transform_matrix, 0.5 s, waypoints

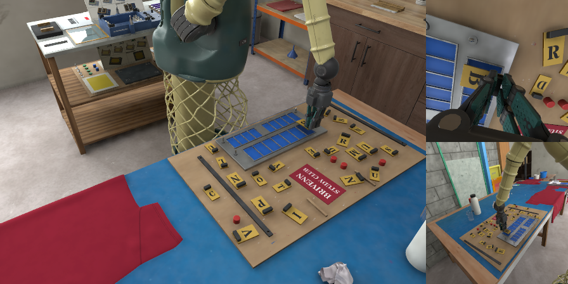R 671 -155 74, 2 -9 -100, 95 -29 5, 11. Base. Camera 1056 -1213 845, -50 58 -64, 76 65 0
matrix: 0.298 0.954 0.022 0.671 0.951 -0.295 -0.090 -0.155 -0.079 0.048 -0.996 0.074; gripper: 0.011
base: 0.000 0.000 0.000

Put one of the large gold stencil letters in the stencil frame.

matrix: 0.290 0.957 0.024 0.672 0.954 -0.287 -0.086 -0.153 -0.076 0.048 -0.996 0.069; gripper: 0.000
